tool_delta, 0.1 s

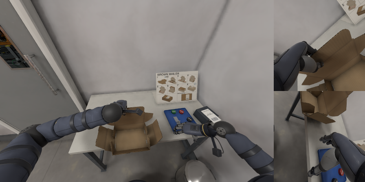R 302 588 263, 7 99 12, -89 0 45, 96, tips 16 -12 123, 21 105 125, 4 106 126, -13 107 122, -28 102 104. L -76 459 346, 0 99 15, -1 15 -99, 0, tips 15 -42 124, 20 -54 125, 4 -53 125, -13 -51 121, -29 -50 109. Base. Camera 1456, 0 64 77, 100 0 0

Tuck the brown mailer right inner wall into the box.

R504507501498505505496t499510502i500495501m500495500r500495500l500495503 L499500506499500500500t500473487i499521490m500505498r501504498l501500499 B500500500
